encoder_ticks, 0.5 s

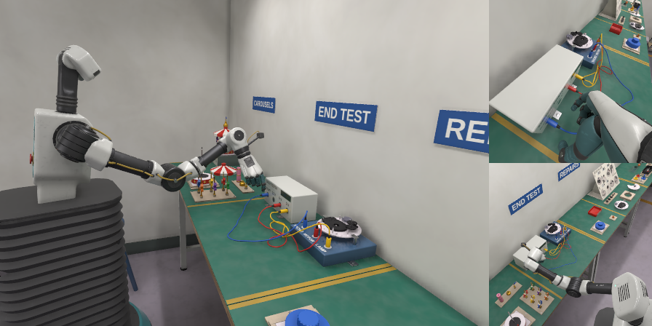R joints 65 1 62 -25 -103 100, 685 -311 896, 40 19 -90, -17 -95 -27, 42, tips 15 9 118, 15 88 122, 7 43 74, -10 40 64, -21 39 59. Torso joints 225. Base. Camera -52 -1199 1281, 58 78 -25, 81 -59 3
2790,2055,2757,1760,873,3184,42,15,9,118,15,88,122,7,43,74,-10,40,64,-21,39,59,225,0,0,2048

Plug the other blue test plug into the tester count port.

2764,2043,2844,1718,859,2898,45,15,6,122,15,88,122,6,43,74,-10,40,66,-21,39,59,225,0,0,2048
